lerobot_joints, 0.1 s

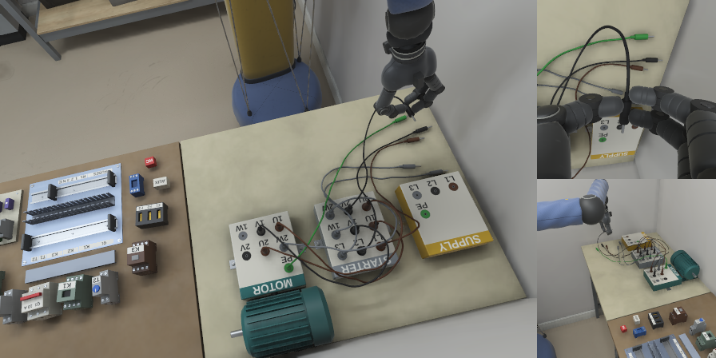R joints 91 16 -96 87 -69 -2 70, 851 116 180, 14 23 -96, -2 97 23, 5, tips 0 -15 159, 15 12 160, -15 13 161. Torso joints 806. Camera 1202 -289 846, -40 4 -92, 31 95 -9
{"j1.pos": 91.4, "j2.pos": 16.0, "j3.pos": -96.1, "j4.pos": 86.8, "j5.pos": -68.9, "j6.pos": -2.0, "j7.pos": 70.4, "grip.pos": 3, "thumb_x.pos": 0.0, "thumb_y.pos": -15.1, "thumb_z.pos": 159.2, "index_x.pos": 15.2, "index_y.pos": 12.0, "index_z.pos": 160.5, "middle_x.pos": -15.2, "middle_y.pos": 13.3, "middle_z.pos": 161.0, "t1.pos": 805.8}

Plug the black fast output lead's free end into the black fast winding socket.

{"j1.pos": 88.9, "j2.pos": 19.2, "j3.pos": -91.9, "j4.pos": 86.9, "j5.pos": -67.1, "j6.pos": -6.1, "j7.pos": 86.7, "grip.pos": 0, "thumb_x.pos": 0.0, "thumb_y.pos": -10.6, "thumb_z.pos": 156.7, "index_x.pos": 15.2, "index_y.pos": 8.3, "index_z.pos": 158.4, "middle_x.pos": -15.2, "middle_y.pos": 8.7, "middle_z.pos": 158.7, "t1.pos": 807.3}
